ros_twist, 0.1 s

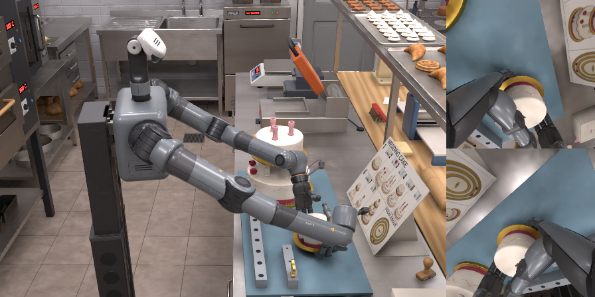R 643 -217 106, -13 96 -24, 4 -24 -97, 96, tips 17 -37 106, 32 130 106, 6 130 108, -21 132 103. L 634 -148 106, 15 -96 -23, 3 -23 97, 96, tips 17 37 106, 32 -130 106, 6 -131 107, -21 -131 103. Base. Camera 148 -1612 1138, 10 89 -45, 99 -12 -2

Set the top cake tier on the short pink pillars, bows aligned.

right_twist: {linear: {x: 0.004, y: 0.001, z: 0.050}, angular: {x: 0.07, y: 0.01, z: 0.00}}
right_gripper: {position: 0.096}
right_thumb: {thumb_x: 0.000, thumb_y: 0.000, thumb_z: 0.000}
right_index: {index_x: 0.000, index_y: 0.000, index_z: 0.000}
right_middle: {middle_x: 0.000, middle_y: 0.000, middle_z: 0.000}
right_ring: {ring_x: 0.000, ring_y: 0.000, ring_z: 0.000}
left_twist: {linear: {x: 0.002, y: -0.002, z: 0.054}, angular: {x: -0.06, y: -0.01, z: 0.03}}
left_gripper: {position: 0.096}
left_thumb: {thumb_x: 0.000, thumb_y: 0.000, thumb_z: 0.000}
left_index: {index_x: 0.000, index_y: 0.000, index_z: 0.000}
left_middle: {middle_x: 0.000, middle_y: 0.000, middle_z: 0.000}
left_ring: {ring_x: 0.000, ring_y: 0.000, ring_z: 0.000}
cmd_vel: {linear: {x: 0.000, y: 0.000}, angular: {z: 0.00}}
